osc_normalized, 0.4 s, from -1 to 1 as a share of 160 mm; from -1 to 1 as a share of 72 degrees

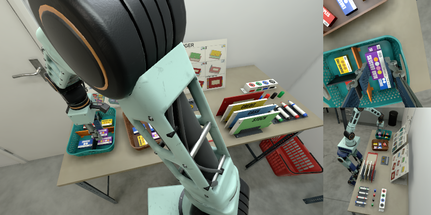R 333 371 100, 0 0 -100, -100 -8 0, 35. Base. Camera -2 128 615, 66 -6 -75, -9 -100 0

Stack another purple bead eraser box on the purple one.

[0.006, 0.001, -0.070, 0.000, 0.000, 0.000, 0.52, 0.000, 0.000, 0.000]
